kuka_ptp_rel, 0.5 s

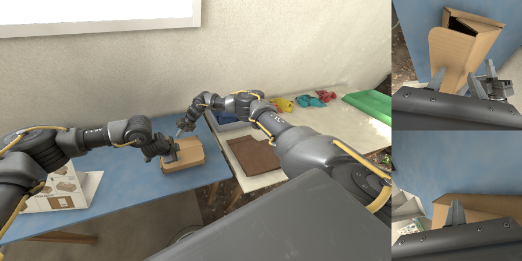R joints 75 23 -97 57 -47 22 -45, 652 -139 900, 7 57 -82, -10 -81 -58, 0. L joints 81 4 -97 101 -61 -29 78, 488 -87 970, 30 -38 -87, 92 -12 37, 52. Torso joints 824. Base. Camera 122 -31 1519, 62 -27 -74, -40 -92 0

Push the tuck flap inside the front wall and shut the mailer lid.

R: PTP_REL {A1 -1.78, A2 -0.53, A3 -0.50, A4 -1.70, A5 1.41, A6 0.25, A7 -1.17}
L: PTP_REL {A1 -1.70, A2 -0.35, A3 -1.64, A4 -2.63, A5 4.33, A6 -4.70, A7 -5.44}
L: GRIP(52.2)
